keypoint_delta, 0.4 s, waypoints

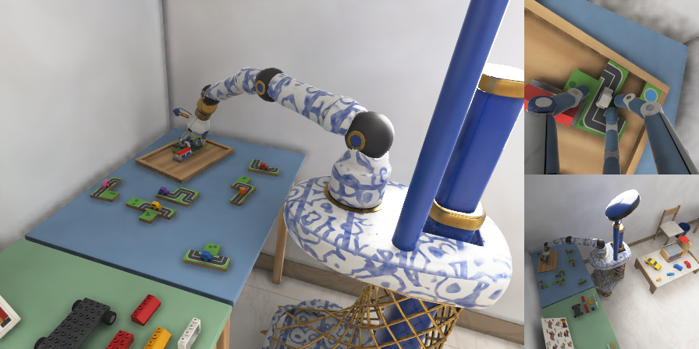R -247 656 1321, -38 89 26, 53 -2 84, 32, tips 0 -45 147, 11 6 147, -12 7 147. Base. Camera 1436, 4 51 86, 100 -7 0

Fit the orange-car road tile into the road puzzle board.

R500473498503500505499500497t500499500i500500500m500500500 B500500500
